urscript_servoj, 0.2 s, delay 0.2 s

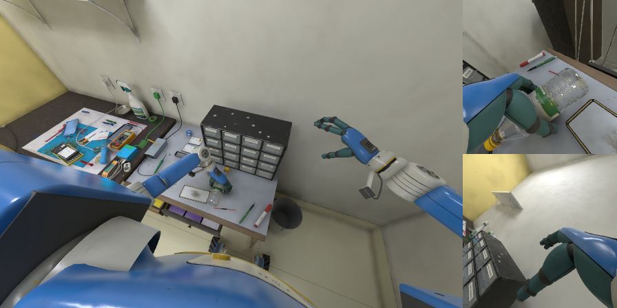R joints 17 75 -32 120 2 9 68, 539 -161 1126, 49 59 -64, 41 49 77, 96, tips 15 -12 123, 21 106 124, 4 106 125. L joints 17 29 -27 71 74 -79 -82, 436 186 742, -17 1 -98, 8 100 0, 68, tips 15 -6 125, 21 -89 125, 4 -89 125. Torso joints 718. Base. Head 17 53. Camera 124 21 1501, 58 18 -80, 30 -95 0
servoj([0.2946, 1.3132, -0.5571, 2.0912, 0.0402, 0.1529, 1.1819]) # right
rq_move(0) # right
set_thumb([0.015, -0.012, 0.123]) # right
set_index([0.021, 0.106, 0.124]) # right
set_middle([0.004, 0.106, 0.125]) # right
servoj([0.3037, 0.5115, -0.4769, 1.2322, 1.2933, -1.3757, -1.4397]) # left
rq_move(75) # left
set_thumb([0.015, -0.006, 0.125]) # left
set_index([0.021, -0.089, 0.125]) # left
set_middle([0.004, -0.089, 0.125]) # left
set_torso([0.718])
set_base([0.000, 0.000, 0.0000])
set_head([0.3019, 0.9182])

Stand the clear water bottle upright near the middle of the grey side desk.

rq_move(100) # left
set_thumb([0.015, -0.009, 0.125]) # left
set_index([0.021, -0.081, 0.125]) # left
set_middle([0.004, -0.081, 0.126]) # left
set_head([0.3007, 0.9187])
